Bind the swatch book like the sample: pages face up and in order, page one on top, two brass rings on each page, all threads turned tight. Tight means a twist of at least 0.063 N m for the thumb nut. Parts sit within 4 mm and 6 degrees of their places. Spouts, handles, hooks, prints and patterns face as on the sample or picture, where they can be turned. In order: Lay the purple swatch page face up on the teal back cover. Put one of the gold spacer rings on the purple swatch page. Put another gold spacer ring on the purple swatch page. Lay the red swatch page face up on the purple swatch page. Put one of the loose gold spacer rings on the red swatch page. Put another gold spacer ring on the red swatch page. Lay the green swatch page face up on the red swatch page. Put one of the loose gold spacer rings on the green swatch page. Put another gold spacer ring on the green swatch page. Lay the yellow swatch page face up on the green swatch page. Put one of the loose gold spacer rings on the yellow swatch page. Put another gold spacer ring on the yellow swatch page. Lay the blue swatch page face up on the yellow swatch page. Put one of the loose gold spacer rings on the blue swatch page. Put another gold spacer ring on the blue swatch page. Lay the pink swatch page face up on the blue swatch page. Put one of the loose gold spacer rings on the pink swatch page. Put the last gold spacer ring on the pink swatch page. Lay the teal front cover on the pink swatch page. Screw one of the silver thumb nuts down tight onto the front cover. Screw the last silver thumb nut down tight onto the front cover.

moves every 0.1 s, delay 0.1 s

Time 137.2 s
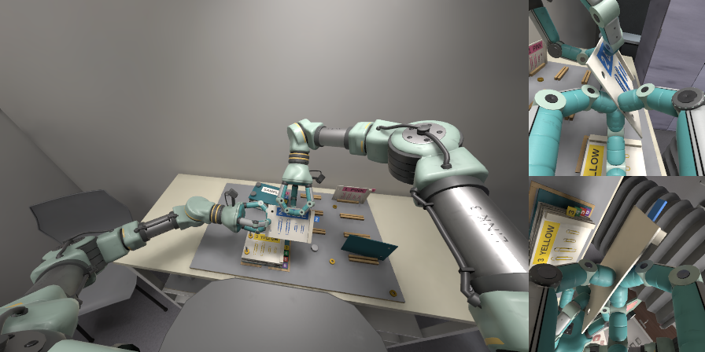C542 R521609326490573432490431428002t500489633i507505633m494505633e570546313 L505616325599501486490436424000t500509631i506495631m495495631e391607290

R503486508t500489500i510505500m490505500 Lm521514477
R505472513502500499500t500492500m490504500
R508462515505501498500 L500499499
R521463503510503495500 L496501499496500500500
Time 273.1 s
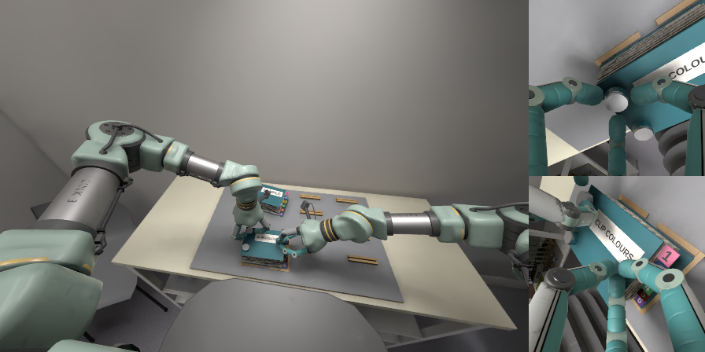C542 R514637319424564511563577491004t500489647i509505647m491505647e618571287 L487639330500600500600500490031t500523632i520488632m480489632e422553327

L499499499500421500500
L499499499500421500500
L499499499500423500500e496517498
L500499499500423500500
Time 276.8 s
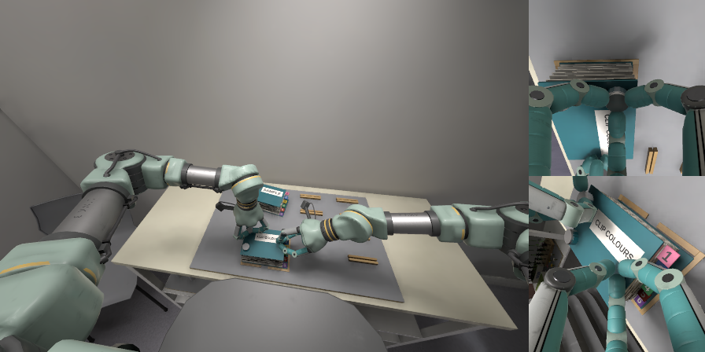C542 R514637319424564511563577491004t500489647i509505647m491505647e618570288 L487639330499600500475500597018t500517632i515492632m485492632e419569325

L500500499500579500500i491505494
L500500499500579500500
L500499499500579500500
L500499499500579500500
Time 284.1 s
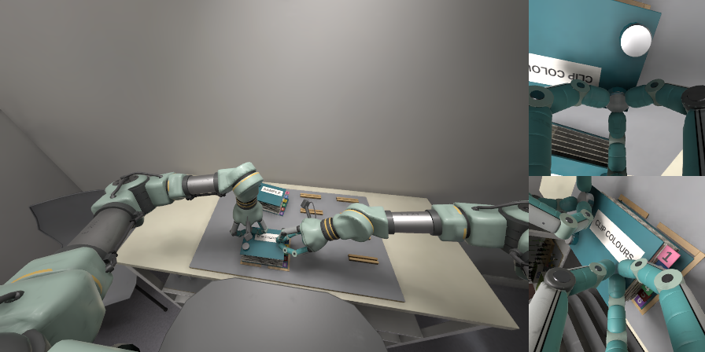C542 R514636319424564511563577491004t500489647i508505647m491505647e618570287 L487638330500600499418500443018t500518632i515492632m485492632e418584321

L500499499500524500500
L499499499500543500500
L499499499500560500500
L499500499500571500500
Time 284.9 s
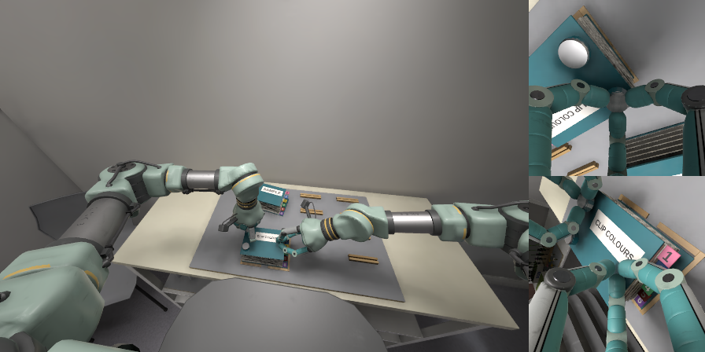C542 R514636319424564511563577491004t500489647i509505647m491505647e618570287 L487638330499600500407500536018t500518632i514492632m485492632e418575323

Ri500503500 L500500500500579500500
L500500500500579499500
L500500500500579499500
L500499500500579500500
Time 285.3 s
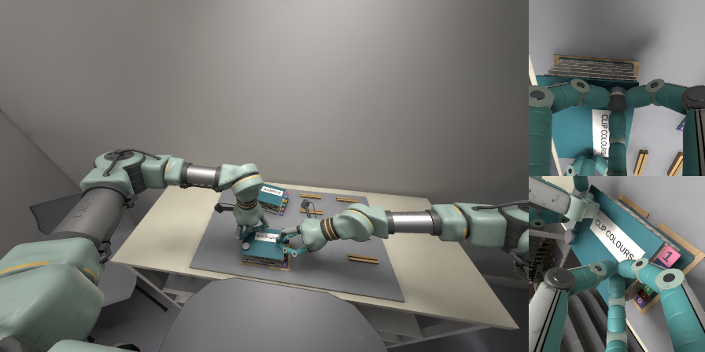C542 R514636319424564511563577491004t500489647i509505646m491505647e618570288 L487638330499600500465500594018t500518632i515492632m485492632e419567325

Rm498505501 L500499500500579500500
Ri500503501 L500500499500579500500
L500500499500579500500
L500500499500579500500
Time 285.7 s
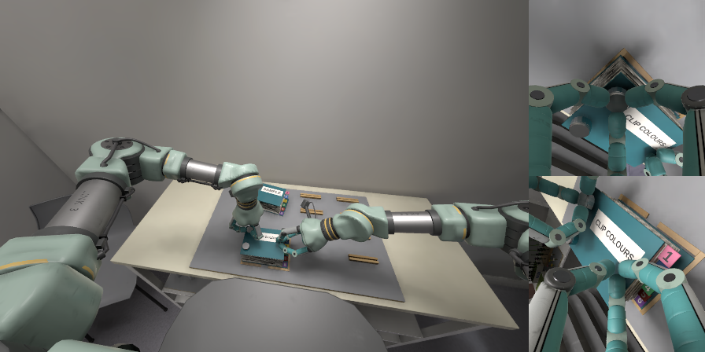C542 R514636319424564511563577491004t500489647i509505646m491505646e618570288 L487638330500600500547500588018t500518632i515492632m485492632e420560326

Ri501503501 L500500499500579500500
L500500499500579500500
Rm499505502 L500500499500579500500i496503497
L500500499500579500500
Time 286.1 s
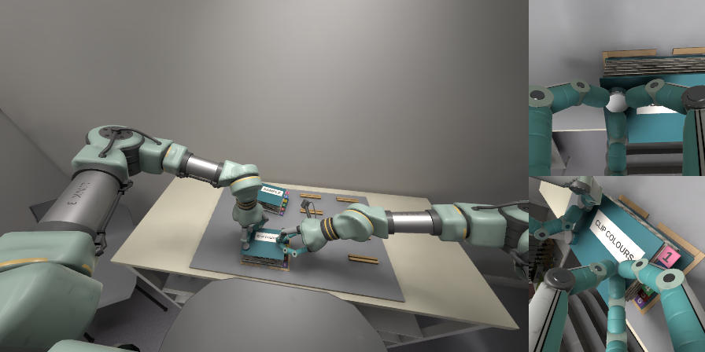C542 R514636319424564511563577491005t500489647i508505646m491505646e618570288 L487638330500600500597500523018t500518632i515492632m485492632e422554326

Ri501503502 L500500499500579500500
L500500499500579500500
L500500499500579500500
L500500499500580500500
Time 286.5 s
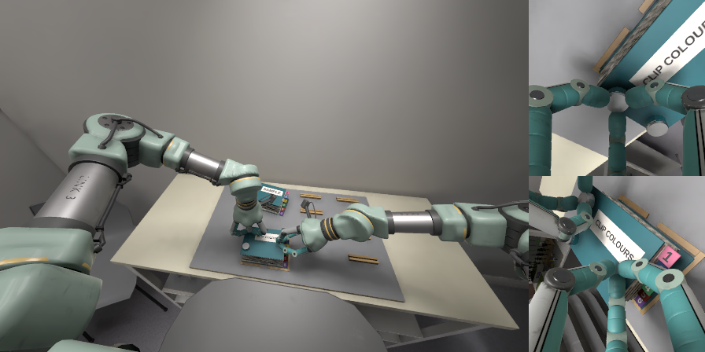C542 R514636319424564511563577491004t500489647i508505647m491505647e618570287 L487638330500600500587500451018t500518632i515492632m485492632e424548327

Ri502503501 L500500499499580500500
R499500498 L500500499500579500500
L500500499500579500500
R499501498 L500500499500579500500
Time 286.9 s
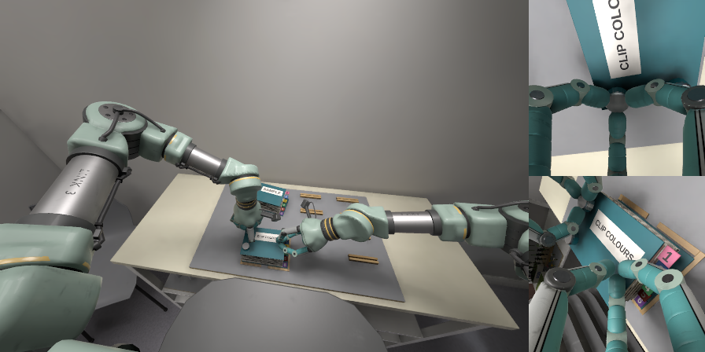C542 R514636319424564511563577491004t500489647i508505647m491505647e618570287 L487638330500600500520500402018t500518632i515492632m485492632e427543327

Ri502502501 L500500498500579500500
L499500499500575500500
L499500499500569500500
Rm498504502 L499500499500553500500
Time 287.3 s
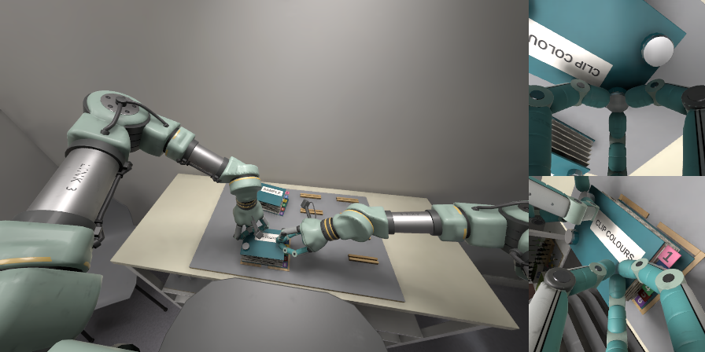C542 R514636319424564511563577491005t500489647i509505647m491505647e618570287 L487638330500600500432500426018t500518632i515492632m485492632e430538327

L499500499500533500500
L499500499500516500500
hold
hold
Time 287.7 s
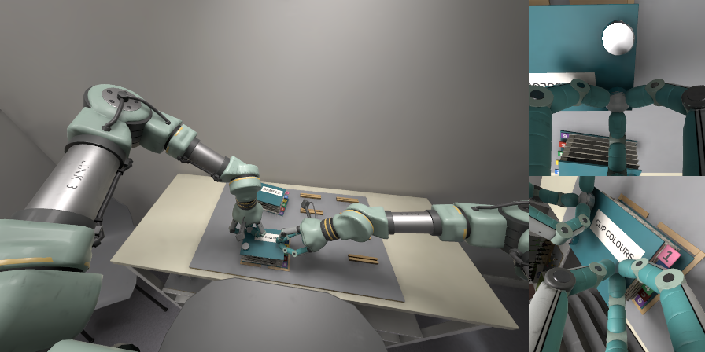C542 R514636319424564511563577491004t500489647i509505647m492505647e618570287 L487638330500600500407500464018t500518632i515492632m485492632e431536326

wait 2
L499499499t500499500i498502499m503501499
Lt500501500i499500500m501500500
L499498499t500502500i501499500m499499500
L499499499500497500500t500503500i503498500m497498500
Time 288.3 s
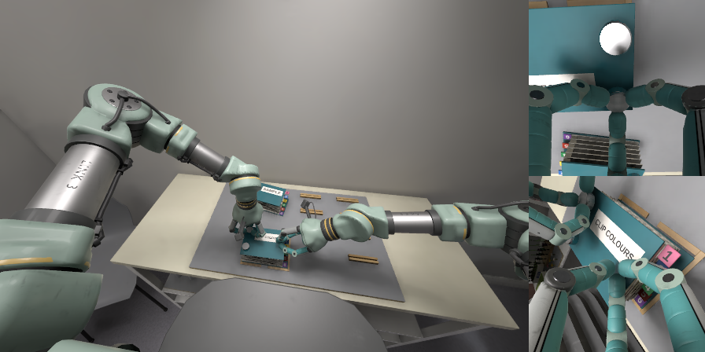C542 R514636319424564511563577491004t500489647i509505647m492505647e618570287 L487638330500600500406500466019t500518632i515492632m485492632e431536326

Rm497505501 L499499499500484500500t500504500i504498500m496498500
L500499499500467500500m496498500
L500499499500448500500t500503500i503498500m497498500
L500499499500435500500e496509501
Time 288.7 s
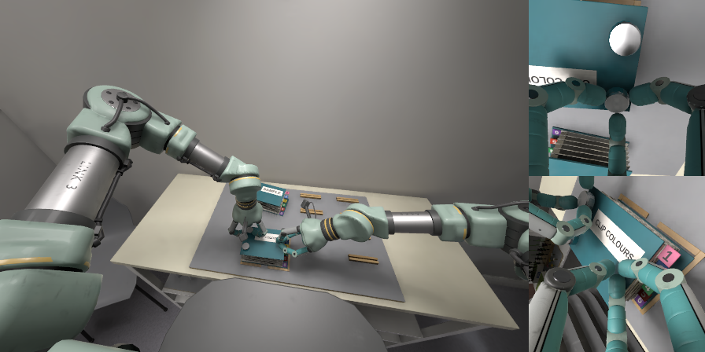C542 R514636319424564511563577491005t500489647i509505647m491505646e618570287 L487638330500600499414500448027t500522632i519490632m481490632e431537326

L500499499500428500500
Ri502503501 L500498499500425500500
Rm497504502 L500499499500424500500
L499499499500423501500
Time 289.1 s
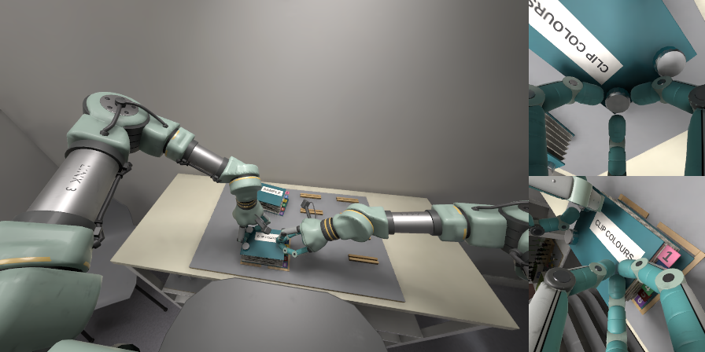C542 R514636319424564511563577491005t500489647i509505647m491505646e618570287 L487638330500600499473500404031t500524632i520489632m480489632e429539327

L499499499500423501500
L499499499500423500500
Rm498504503 L500499499501423500500
L500499499500423500500
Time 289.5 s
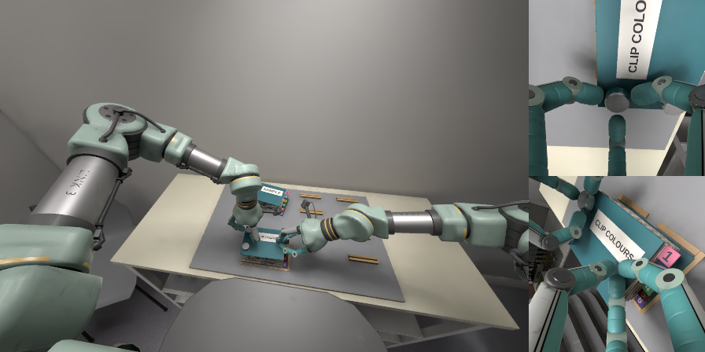C542 R514636319424564511563577491005t500489647i509505646m491505646e618570287 L487638330500600499553500415031t500524632i520489632m480489632e426544327

L500499499500423500500
L499499499500422500500
Rm497505502 L499499499500422500500
L499499499500423500500
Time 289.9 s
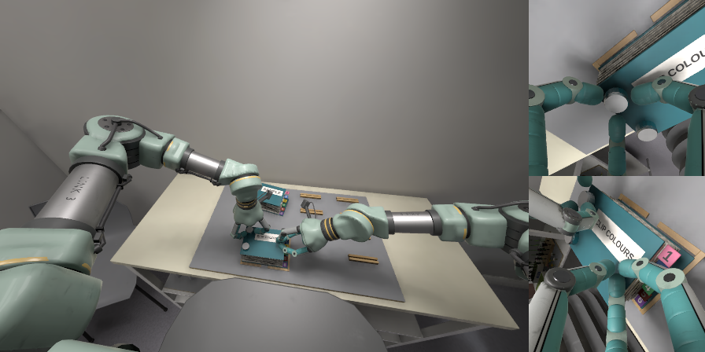C542 R514636319424564511563577491005t500489647i509505647m491505647e618570287 L487638330500600500598500482031t500524632i520489632m480489632e423550327

L500499499500423500500
Ri501503501 L500499500500423500500
Rm497505501 L500499499500423500500
L499499499500423500500
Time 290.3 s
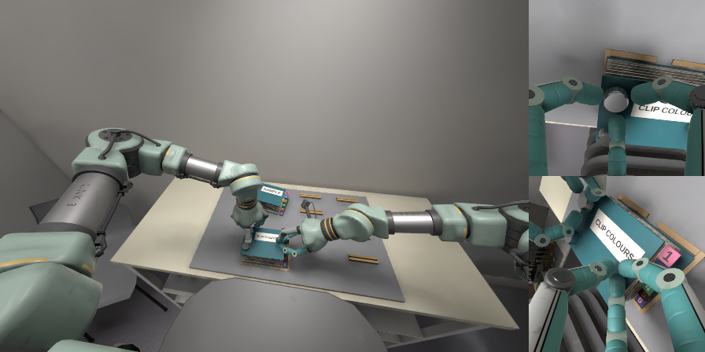C542 R514636319424564511563577491005t500489647i509505647m491505647e618570287 L487638330501600500580500560031t500524632i520489632m480489632e421556326

L499499499500423500500
L499499499500423500500
L500499499500423500500
L500499499500423500500
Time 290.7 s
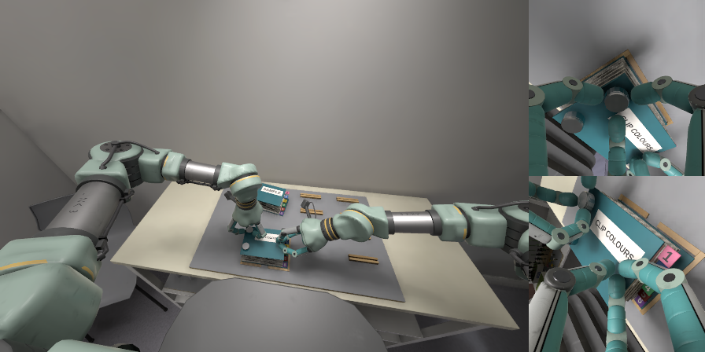C542 R514636319424564511563577491005t500489647i509505646m491505647e618570287 L487638330501600500510500599031t500524632i520489632m480489632e419563325

L500499499500423501500
L499499499500424501500
Rm498505502 L499499499500430500500
L500499499500439500500t500495500i497502500m503502500
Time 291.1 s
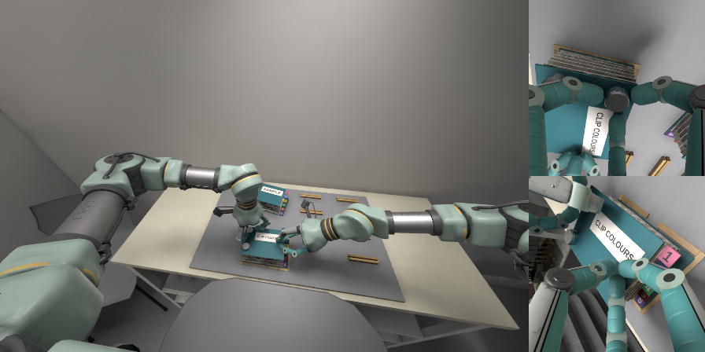C542 R514636319424564511563577491005t500489647i509505646m491505647e618570287 L487638330500600500442500581031t500524632i520489632m480489632e418570324

L500500499500458500500i496502500m504502500
L500500500500476500500t500495500m504502500
Ri501502502 Lt500496500i496502500m504502500
Li496502500m504502500
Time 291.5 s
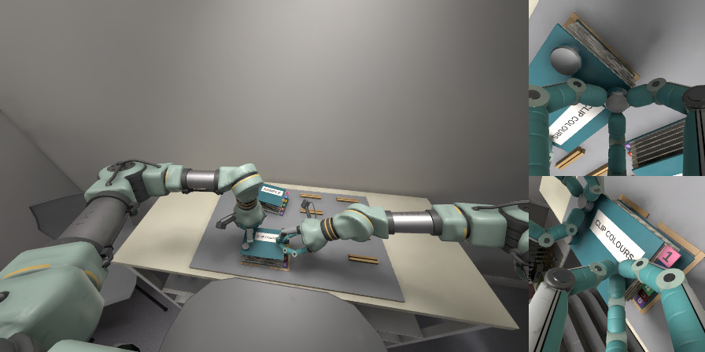C542 R514636319424564511563577491005t500489647i509505646m491505647e618570287 L487638330500600500408500538022t500519632i517491632m483491632e418575323

Lt500502500i500500501m504502500
Rm499505502 Lt500501500m501500500
Lt500498499i496502498m503501498
Li495503497m504502497
Rm499505501 Lt500496498i494503496
Ri501503500 Li495503497
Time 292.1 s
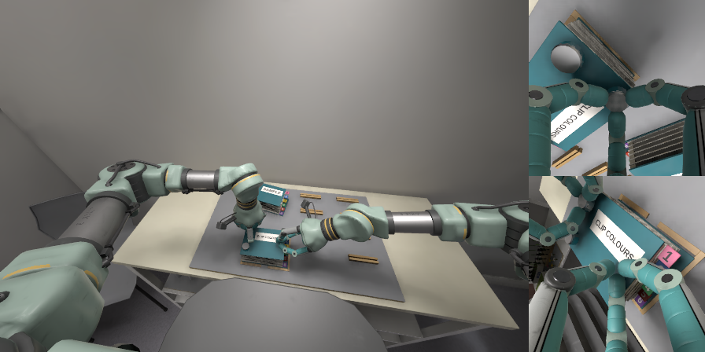C542 R514636319424564511563577491005t500489647i509505647m491505647e618570287 L487638330500600500407500537019t500518632i516491633m486492632e418575323

L499500499500509500500
L499499499500523500500m504502498
L499499499500541500500e502483504
L500500499501556500500
L500500499500566500500
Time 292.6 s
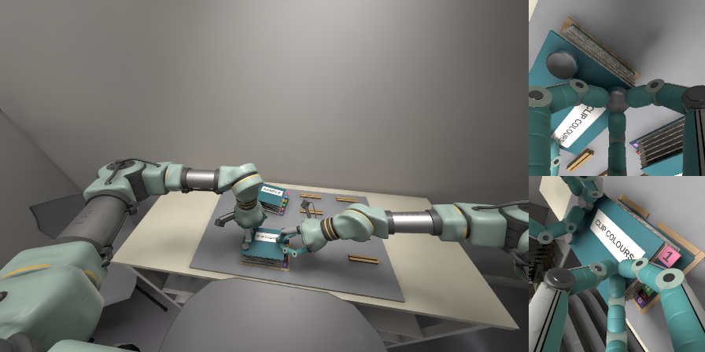C542 R514636319424564511563577491005t500489647i509505647m491505647e618570287 L487638330500600500413500549019t500518632i515491632m485492632e418574323

L500500499500571500500
L499500499500573500500
L499500499500573500500
L499500499500573500500
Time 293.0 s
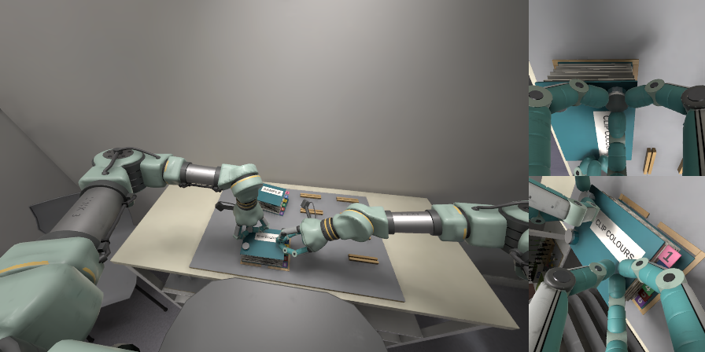C542 R514636319424564511563577491005t500489647i509505647m491505647e618570288 L487638330500600500473500596019t500517632i515491632m485492632e418566325

L499500500500573500500m505502497
L499500500500574500500
L500500500500574500500
L500500500500574500500
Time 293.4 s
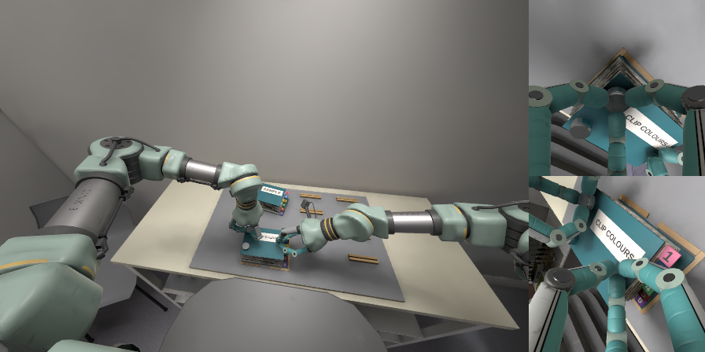C542 R514636319424564511563577491005t500489647i509505647m491505647e618570288 L487638330500600500549500587019t500517632i515491632m485492632e420560326

L500500500500574500500
L500499500500570500500
L500499500500564499500
L500499500500553499500
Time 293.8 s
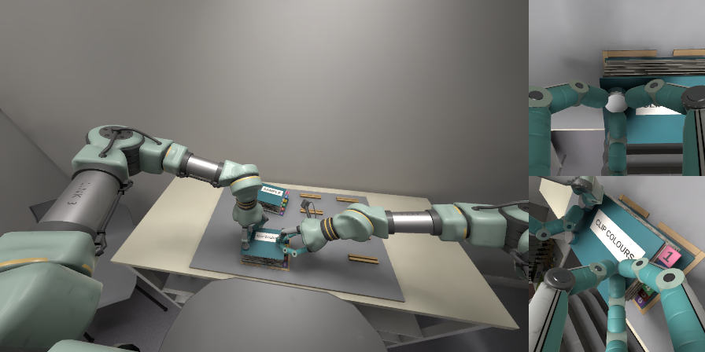C542 R514636319424564511563577491005t500489647i509505647m491505647e618570288 L487638330500600500596500527019t500517632i515491632m485492632e422554327

L500500499500541499500
L500500499500533500500
L500500499500530500500i497505498m508500497
L500500499500530500500i496506497m509500496
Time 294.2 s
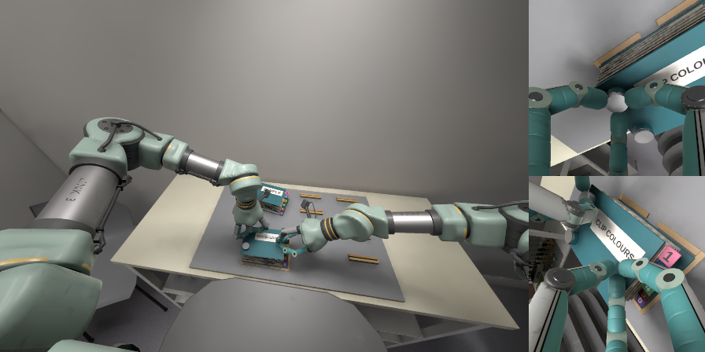C542 R514636319424564511563577491005t500489647i509505647m491505647e618570288 L487638330501600500597499476018t500517631i514489632m484493632e423550327

Ri500503500 L500500499500531500500t500496498i496507497m510500496
L500500499500532500500i495508496m510500495
Ri500503501 L500500499500532500500
L500500500500528500500
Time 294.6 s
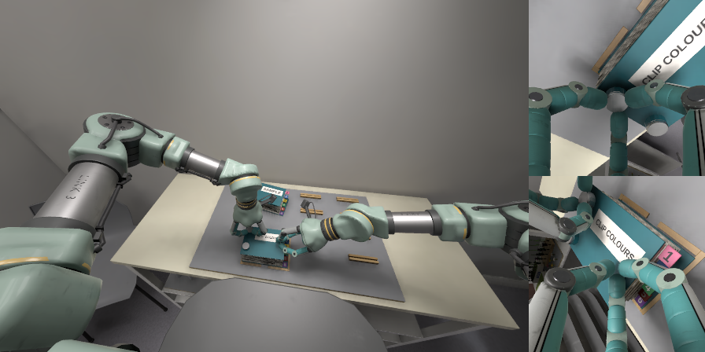C542 R514636319424564511563577491005t500489647i509505646m491505647e618570288 L487638330500600499584500446018t500517632i514489632m485494632e424548327

L500500500500522500500
Ri500503501 L500499499500499500500t500495497i495510496m512498495
L500499499
hold
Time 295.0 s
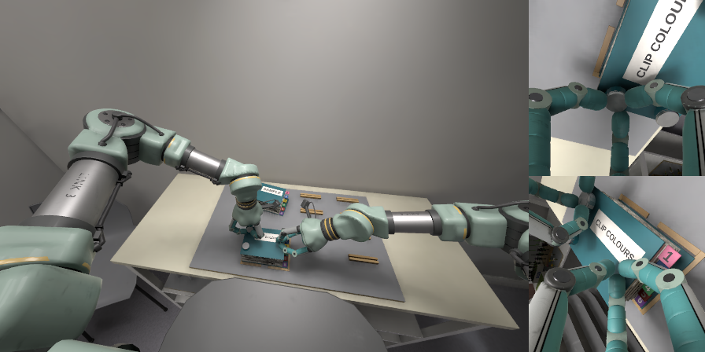C542 R514636319424564511563577491005t500489647i509505647m491505647e618570288 L487638330500600499569500428018t500517632i513488632m484495632e425546327

hold
hold
Ri500502501 L500499500500495500500i495511495m511497495
R500500499m499504501 L500499500500491500500
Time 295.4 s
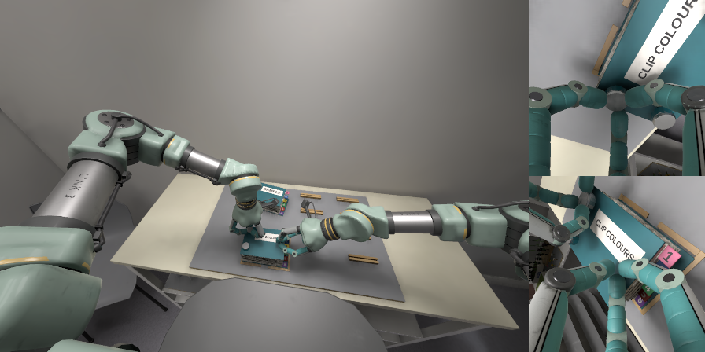C542 R514636319424564511563577491005t500489647i509505647m491505647e618570288 L487638330500600499575500434018t500517632i514489632m485494632e424547327

R500495499 L500499500500490500500
R500488498 L501499499500492500500
R506477497 Lm506502496
R513466497i500499500m499500500
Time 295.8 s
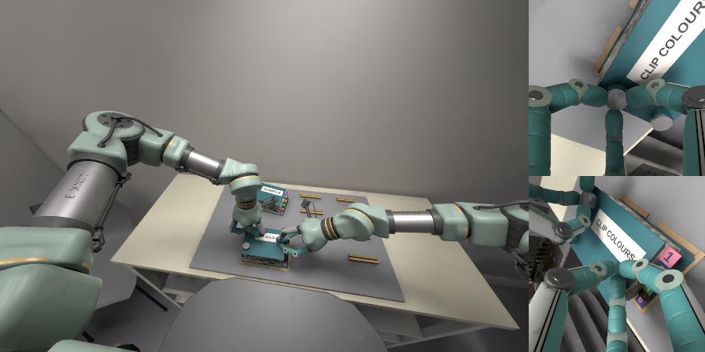C542 R514635319424564511564577491006t500489647i508507647m491508647e618569287 L487638330500600499580499441018t500518632i516491633m489490632e424548327

R524461495i500498499m500497499 L501499499
R531461494m501497499 L502499499
R530468493 L503499499
R523476494m501499500 Lt500493496m505503496
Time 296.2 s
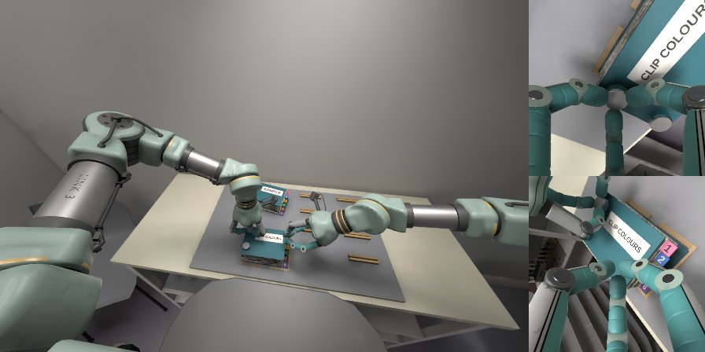C542 R519626318424564511564577491006t500489647i508506647m490507647e624562282 L487638330500600499581499442018t500518632i516491633m489490632e424548326

R513485496 L502499499
Rm500499500
Lm504504497
hold
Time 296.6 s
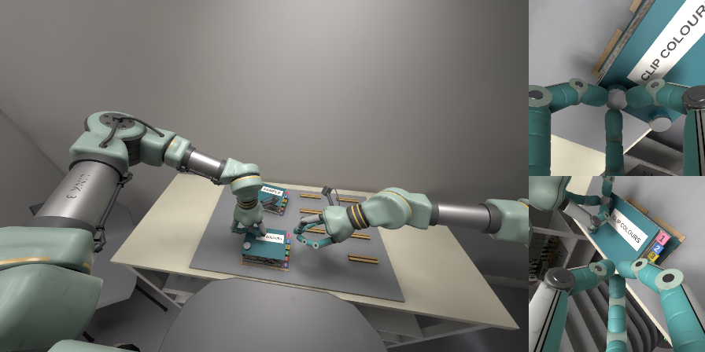C542 R526619317424564511563577491005t500489647i508505646m491506647e628560276 L488638330500600499581500442018t500518632i516491633m489490632e424548327

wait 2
Lm503505497
R497501499
R493506500 L499499499500501500500
R485514501
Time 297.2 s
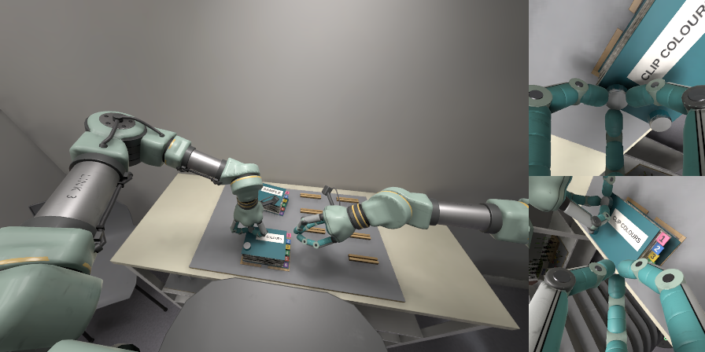C542 R526619317424564511563577491004t500489647i508505646m491505647e629560276 L488638330500600499581499442018t500518633i516491633m489490632e425548327

R474524503 L498499499500502500500
R469532504e473514531 L498500499500502500500
R469536504e473519529 L498500499500503500500
R476533502e477519522 Li494507495m502506497
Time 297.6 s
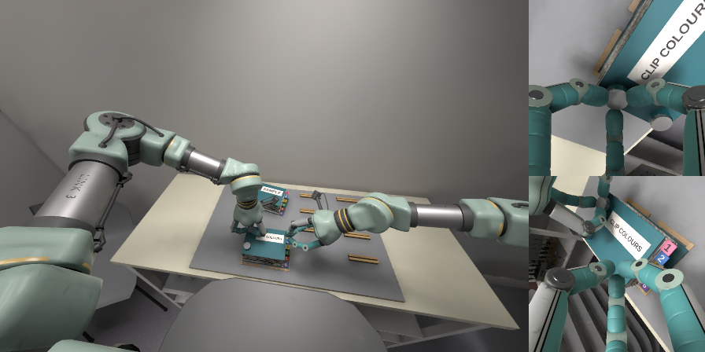C542 R520625318424564511563577491004t500489647i508505646m491505647e624563282 L488638330500600499580499440018t500518633i516492633m489491632e424548327

R485526500
R493517499
hold
hold
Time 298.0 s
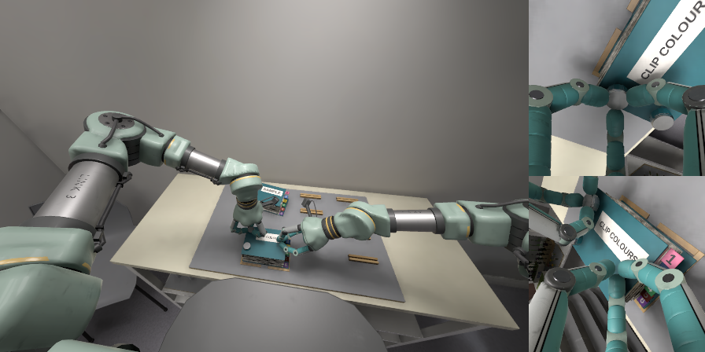C542 R514635319424564511563577491004t500489647i508505646m491505647e618568287 L487638330500600499579499439018t500519633i515492633m488491632e424548327

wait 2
L498499499
L497499499500501500500t500492495m501506498
hold
L497499499501502500500
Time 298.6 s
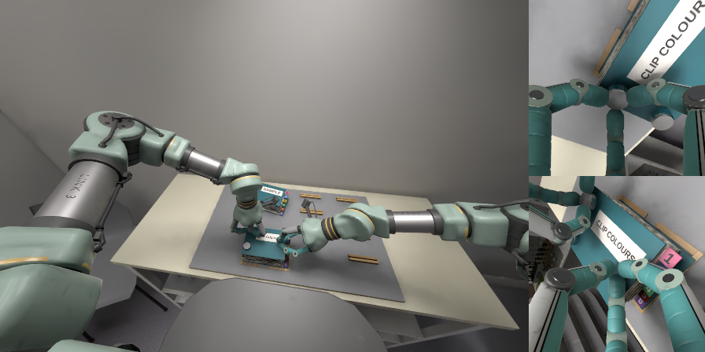C542 R514636319424564511563577491004t500489647i508505646m491505647e618569287 L487638330500600499579499439018t500519633i515492632m488491632e424548327

R498499499
R499500499 L499499499500502500500
R499501499 L499499499500502500500
R499501498 L500500499500503500500
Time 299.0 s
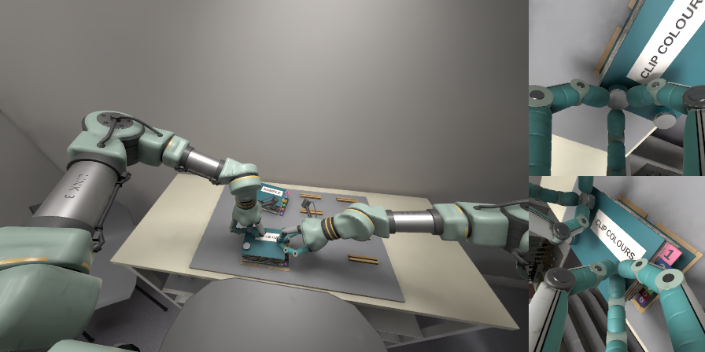C542 R514636319424564511563577491004t500489647i508505646m491505647e618569287 L487638330500600500578499437018t500519633i515492632m487492632e424547326

L500499498500505500500t500493495i497505497m501505498
L500499498500508500500t500492495i496506497
L500499498500510500500t500492494m502506497
Ri501501501 L500499498500510500500t500491494
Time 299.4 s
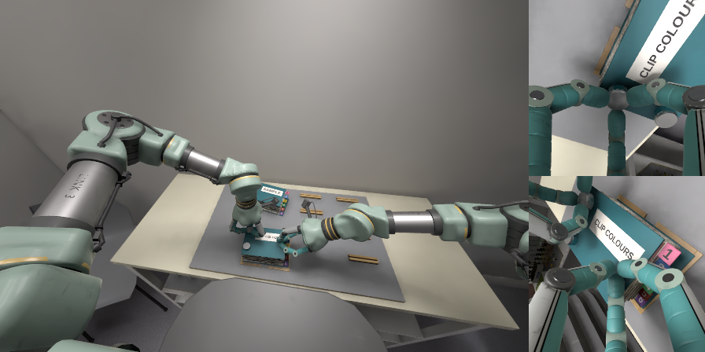C542 R514636319424564511563577491004t500489647i508504646m491504646e618569287 L487638330500600499575499434018t500519633i514492632m487492632e424547326

Ri501502501m500502500
hold
hold
hold
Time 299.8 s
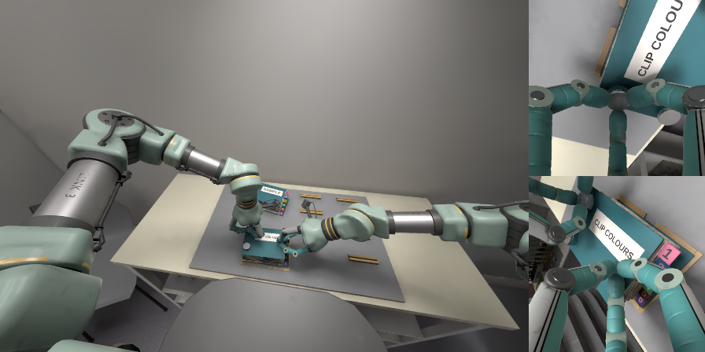C542 R514636319424564511563577491004t500489647i508504646m491504646e618569287 L487638330500600499569500428018t500518632i514492632m486493632e425546326

Ri501503501m500503501 L499500498500501500500
R498500497 L500500498500502500500
L500499499500503500500
R498500496
R498501496i501503501m500503501 L499499499500503499500
